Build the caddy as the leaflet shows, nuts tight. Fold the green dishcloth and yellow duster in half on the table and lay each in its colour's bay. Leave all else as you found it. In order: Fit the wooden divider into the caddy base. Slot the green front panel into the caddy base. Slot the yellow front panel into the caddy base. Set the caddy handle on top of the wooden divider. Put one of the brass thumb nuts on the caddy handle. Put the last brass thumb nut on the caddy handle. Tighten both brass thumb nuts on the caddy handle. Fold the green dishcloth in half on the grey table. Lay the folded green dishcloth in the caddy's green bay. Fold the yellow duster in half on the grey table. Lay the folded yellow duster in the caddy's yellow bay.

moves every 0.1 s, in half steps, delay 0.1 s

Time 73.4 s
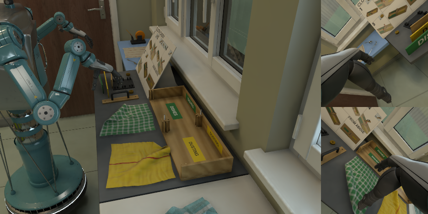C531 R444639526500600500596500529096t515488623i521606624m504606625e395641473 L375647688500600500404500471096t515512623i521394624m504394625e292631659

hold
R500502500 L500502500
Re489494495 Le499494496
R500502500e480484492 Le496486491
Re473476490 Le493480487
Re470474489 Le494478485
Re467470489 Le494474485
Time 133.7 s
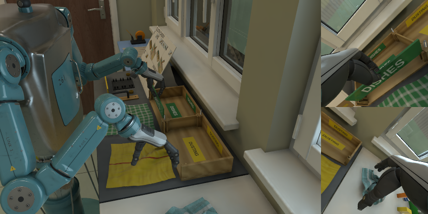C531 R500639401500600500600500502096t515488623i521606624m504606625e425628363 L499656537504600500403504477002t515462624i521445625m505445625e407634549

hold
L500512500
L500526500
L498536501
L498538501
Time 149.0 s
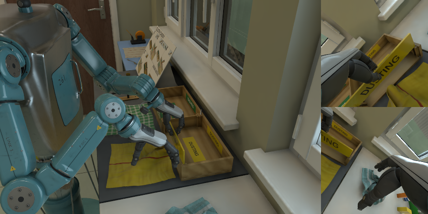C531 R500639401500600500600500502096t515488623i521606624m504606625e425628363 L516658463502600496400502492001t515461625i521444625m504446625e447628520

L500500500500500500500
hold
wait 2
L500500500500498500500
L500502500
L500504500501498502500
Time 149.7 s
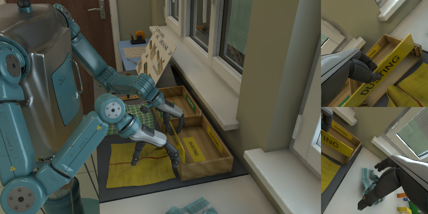C531 R500639401500600500600500502096t515488623i521606624m504606625e425628363 L516658463502600496400502491001t515461625i521444625m504446625e447628520

L502504499
L502506499503500500500
L500506497506502501500
L499508498
L499506498503500500500
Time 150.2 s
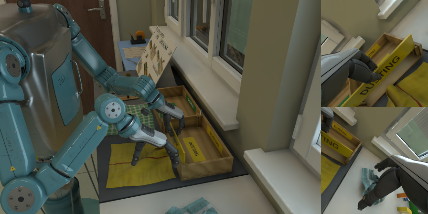C531 R500639401500600500600500502096t515488623i521606624m504606625e425628363 L517660463501600499400501491001t515461625i521444625m504446625e447627518

L500504500
hold
hold
L500518500
L500536500498500501500
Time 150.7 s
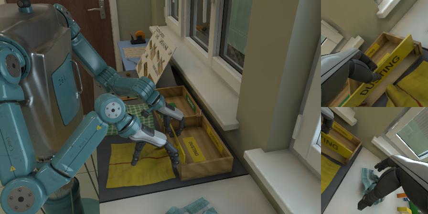C531 R500639401500600500600500502096t515488623i521606624m504606625e425628363 L516660463501600500400501491001t515461625i521444625m504446625e447627518

L498544501497500500500
L500542503497500500500
L498534501
L498524501e499500506
hold
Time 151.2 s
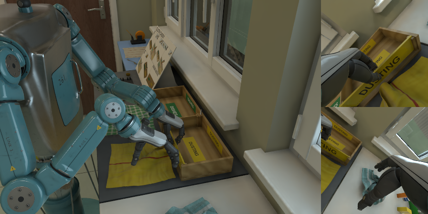C531 R500639401500600500600500502096t515488623i521606624m504606625e425628363 L516670463501600498400501491001t515461625i521444625m504446625e445629518

L500504500t499491497i500504499m500505498
Lt500497499i500501499m500502499
Lt500501500i500499500m500499500
Lt500501500i500499500m500499500
Lt500502500i500498500m500498500
Lt500502500i500497500m500497500
Lt500507500i500494500m500494500
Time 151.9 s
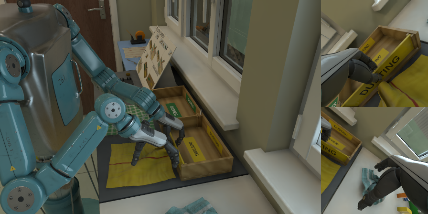C531 R500639401500600500600500502096t515488623i521606624m504606625e425628363 L516671463501600498400501491005t515463625i521442625m504444625e445629519

Lt500506499
Li500498500m500496500
hold
Li500501500
hold
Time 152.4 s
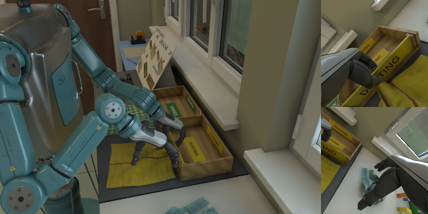C531 R500639401500600500600500502096t515488623i521606624m504606625e425628363 L516671463501600498400501491017t515469624i521437625m504438625e445629519

hold
L500484500t500499500
L500462500
L500436500
L499420506t500503500i500497500m500497500
L494416529501502504500t500505500i500495500m500495500
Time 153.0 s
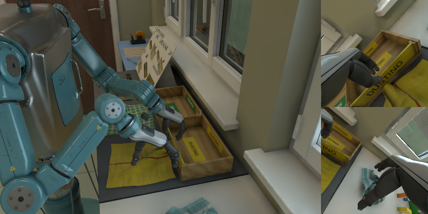C531 R500639401500600500600500502096t515488623i521606624m504606625e425628363 L516662463501600498400501491016t516468624i521438625m504438625e446628519

L488422558500502510500i500496500e518486546
L481440583499502513500e519480578
L475458596500504514500e508482587
L473468603500506514500e493486586
L469472604500508514500
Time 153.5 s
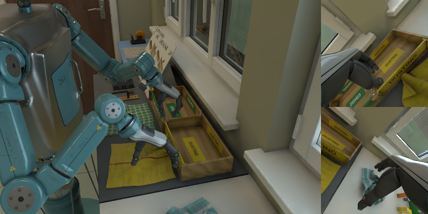C531 R500639401500600500600500502096t515488623i521606624m504606625e425628363 L511645481492600498400492494025t515473624i521433625m504433625e450624532

L463480603501514512500
L457490602500520507500
L451498599501526504500
L447504597502530503500
L444510594501534502500
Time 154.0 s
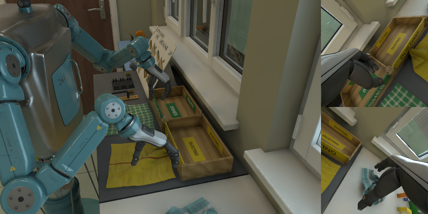C531 R500639401500600500600500502096t515488623i521606624m504606625e425628363 L500642508485599500402485511025t515473624i521433625m504433625e439621556

L440514592500536500500e403456594
L440516587499538498500e397446586
L441516582499538496500e398430578
L443518578499538496500e405414570
L443522575498538497500e414406559
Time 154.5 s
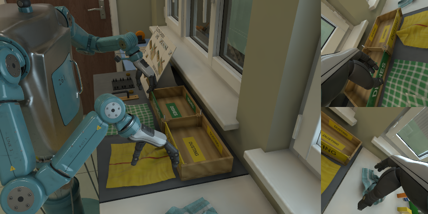C531 R500639401500600500600500502096t515488623i521606624m504606625e425628363 L484645531489599505411488544025t515473624i521433625m504433625e414608580

L444524572498536497500e421416541
L442522571497536495500e426446516
L444522572498538497500e426478499
L444522572498538497500
L444524572498538497500
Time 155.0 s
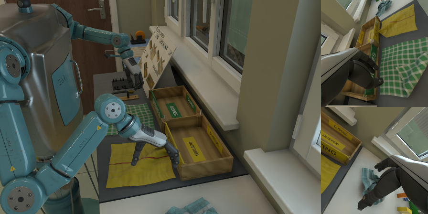C531 R499639401500600500600500502096t515488623i521606624m504606625e425628363 L470651550494600505430492571025t515473624i521433625m504433625e392591589

L442524571496538498500
L442524571496540498500
L444524572496540498500
L447528570496538498500
L449534563496534498500
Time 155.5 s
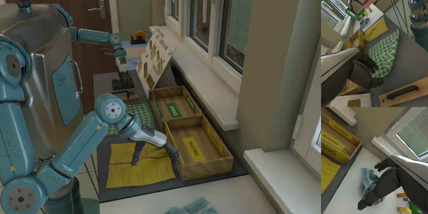C531 R500639401500600500600500502096t515488623i521606624m504606625e425628363 L455657569499600502458498591025t515473624i521433625m504433625e381593585

L464538546499526498500
L480536527500516500500
L493522510
L498508504
hold
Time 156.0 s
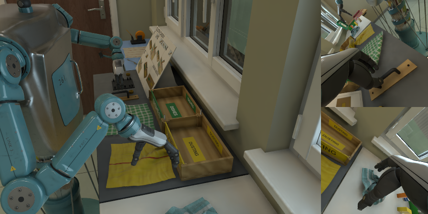C531 R500639401500600500600500502096t515488623i521606624m504606625e425628363 L449665578500600500473500596025t515473624i521433625m504433625e382594584

hold
hold
L500514500
L499526498
L499530498
L500526500
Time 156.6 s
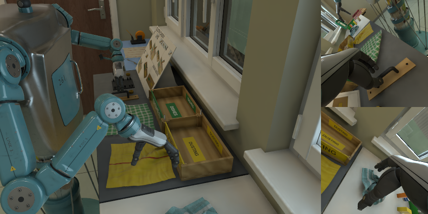C531 R500639401500600500600500502096t515488623i521606624m504606625e425628363 L448669577500600500473500596025t515473624i521433625m504433625e383596584

L501520502
L500516500e506500501
hold
Lt500497500i500502500m500503500
L502500499t500495500i500504500m500505500
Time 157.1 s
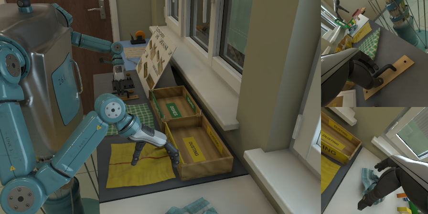C531 R500639401500600500600500502096t515488623i521606624m504606625e425628363 L448673578500600500473500596024t515473624i521433625m504433625e384596584

L500500497i500504500m500505500
L500500497t500496500i500504500m500505500
Lt500496500i500505500m500505500
Lm500505500
Lt499496500i500505500m500505500
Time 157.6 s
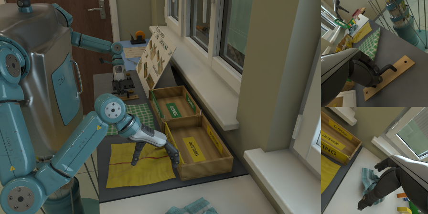C531 R500639401500600500600500502096t515488623i521606624m504606625e425628363 L448673577500600500473500596012t516467624i521440625m504441625e384597584

Lt499501500i500505500m500505500
Li500505500m500500499
Lt500497499i500501499m500502499
Lt501491498i500502499m500502499
Lt501487497i500504498m500504499
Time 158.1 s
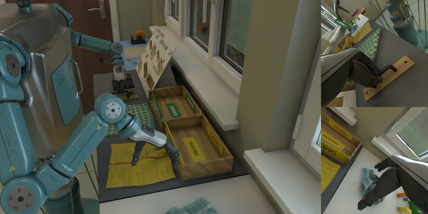C531 R500639401500600500600500502096t515488623i521606624m504606625e425628363 L448673577500600500473500596009t515468625i521444625m504443625e384597584

Lt501487496i500506498
Lm500505498
Lt501489497
hold
hold
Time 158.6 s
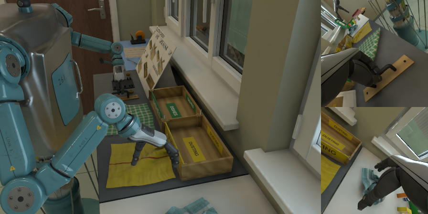C531 R500639401500600500600500502096t515488623i521606624m504606625e425628363 L448673577500600500473500596007t515465624i522443625m503443626e384597584

Le497514492
Le494538477
Le493552466
L500500500e496558461
Le503558459
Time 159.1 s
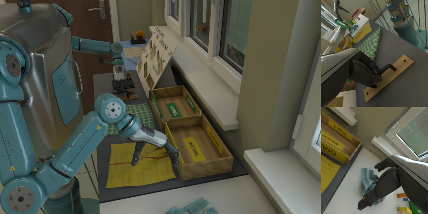C531 R500639401500600500600500502096t515488623i521606624m504606625e425628363 L448673577500600500473500596007t516465625i522443625m503444626e382606578

Le504548465
hold
hold
hold
L500486500
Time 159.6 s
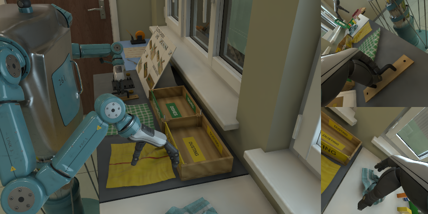C531 R500639401500600500600500502096t515488623i521606624m504606625e425628363 L448673577500600500473500596007t516465625i522443625m503444626e383612573

L500468500
L500446500
L502428499
L507410493
L517402483t500489497m501506498
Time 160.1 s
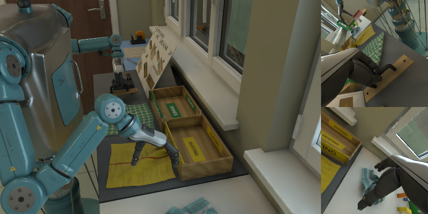C531 R500639401500600500600500502096t515488623i521606624m504606625e425628363 L449657577500600501473500596007t516465625i522443625m503444626e381608576

L541420461
L562444443500502500500
L576468431
L580486426
L582496422497502500500
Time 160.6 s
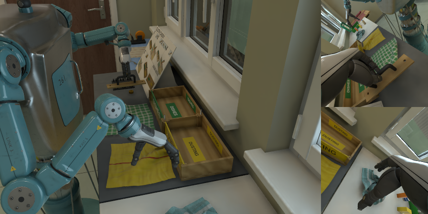C531 R500639401500600500600500502096t515488623i521606624m504606625e425628363 L463644564500600501474499597007t516465625i522443625m504444626e389605581

L582498422
L583498423e587512494
L583498423e590524482
L585498422e594528470
L585500422499502498500e596530458
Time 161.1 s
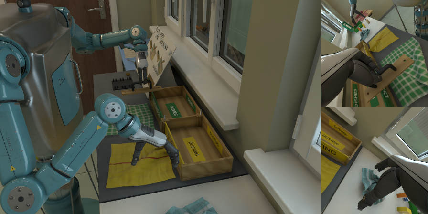C531 R499639401500600500600500502096t515488623i521606624m504606625e425628363 L484643544499600500475500597007t516465625i522443625m504444626e411607581

L585498422
L582498422
L582498422
L582498422500502497500
L582498422
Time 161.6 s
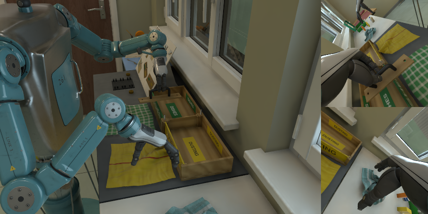C531 R500639401500600500600500502096t515488623i521606624m504606625e425628363 L506643524499600500476500597007t516465625i522443625m504444626e436613568

L580498423
L576500428
L569504438
L548516461500502500500i499506498m500506497
L528526480
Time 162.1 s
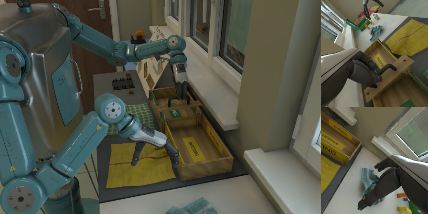C531 R500639401500600500600500502096t515488623i521606624m504606625e425628363 L525643505500600500477500597007t516465625i522443625m504444626e456611551

L511520495
hold
hold
L500500500
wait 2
L502500499502504499500
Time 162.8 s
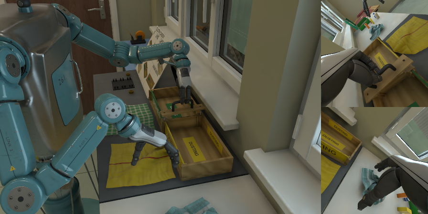C531 R500639401500600500600500502096t515488623i521606624m504606625e425628363 L528646504500600500478499598007t516466625i521443625m504444626e459610547

L502500499502506499500
L503498500502506499500
L501500502501506502500
L500500500503508500500
L502502499
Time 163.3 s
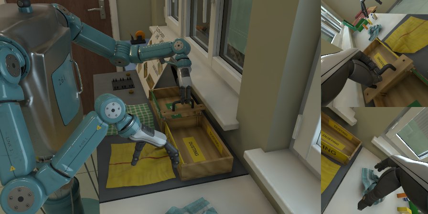C531 R500639401500600500600500502096t515488623i521606624m504606625e425628363 L528647504500600502483498599007t516466625i521443625m504444626e461609546

L502506499
L500510500
L498512501
L500512500
L500512500
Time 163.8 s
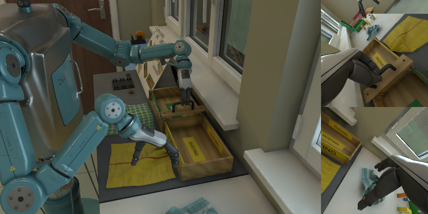C531 R500639401500600500600500502096t515488623i521606624m504606625e425628363 L528648504500600503485498599007t516466625i521443625m504444626e461609546

L500510500
L500506500
hold
hold
L500502500
L500510500
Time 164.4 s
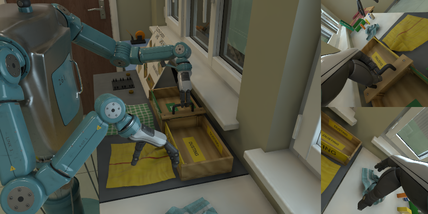C531 R500639401500600500600500502096t515488623i521606624m504606625e425628363 L528650504500600503484497599007t516466625i521443625m504444626e460610545

L500518500
L500520500
L500516500
L500510500
Lt499492497i500505498m501505497
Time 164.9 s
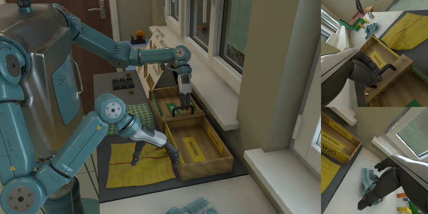C531 R500639401500600500600500502096t515488623i521606624m504606625e425628363 L528654504500600503484497599007t516466625i521443625m504444626e460610545

Lt500497499i500501499m500502499
Lt500501500i500499500m500499500
Lt500501500i500498500m500498500
Lt500502500i500498500m500498500
Lt500502500i500497500m500497500
Lt500505500i500495500m500493500
